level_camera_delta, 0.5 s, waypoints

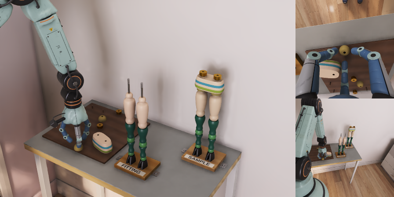R -265 833 1161, 0 100 0, -32 0 95, 39, tips 0 -28 147, 24 14 147, -24 14 147. Camera 1620, 0 50 87, 100 1 0

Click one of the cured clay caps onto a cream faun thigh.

R501523499501501499499t500500500i500500500m500500500
